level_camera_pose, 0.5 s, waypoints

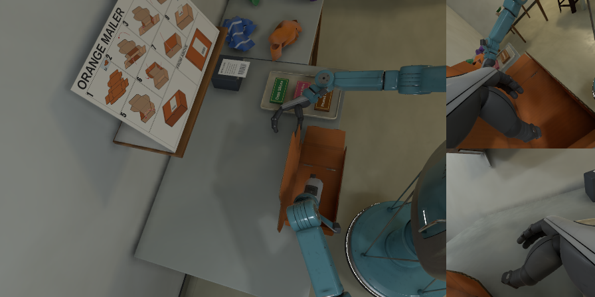R 31 1090 558, -24 43 -87, -96 0 27, 60, tips 15 9 125, 21 84 125, 4 84 126. L 90 1026 281, 0 100 0, -27 0 -96, 69, tips 15 -5 125, 21 -89 126, 4 -89 125. Base. Camera 1906, -17 89 41, 98 18 0
R508772390476543413404500527060t500500500i500500500m500500500 L522757320500600500473500404069t500500500i500500500m500500500 B500500500

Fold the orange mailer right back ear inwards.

R507772388476543413404500527060m499500500 L523764321500600500473500404069t500501500
